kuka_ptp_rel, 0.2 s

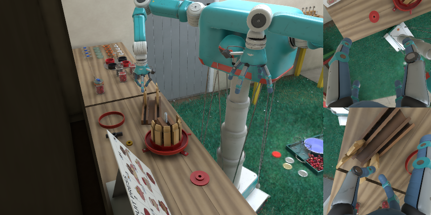R joints 61 91 -93 123 -102 55 -88, 316 -417 978, 0 1 -100, 72 -69 -1, 14, tips 0 -14 123, 96 0 108, 0 13 123, -95 0 110. L joints 87 68 -62 114 -74 99 -23, 400 242 1244, 1 0 -100, 0 -100 0, 126, tips 0 73 123, 73 0 123, 0 -73 123, -73 0 123. Torso joints 600. Base. Camera 1166 615 1664, -58 -61 -53, -71 70 -3

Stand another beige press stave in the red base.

R: PTP_REL {A1 -2.31, A2 -1.99, A3 -0.68, A4 -2.09, A5 -2.29, A6 -2.10, A7 0.52}
R: GRIP(17.6)
R: SET_thumb({thumb_x 0.0, thumb_y -2.7, thumb_z -0.2})
R: SET_middle({middle_x 0.0, middle_y 2.7, middle_z 0.0})
L: PTP_REL {A1 0.00, A2 -0.05, A3 -0.02, A4 -0.09, A5 -0.02, A6 0.01, A7 -0.04}
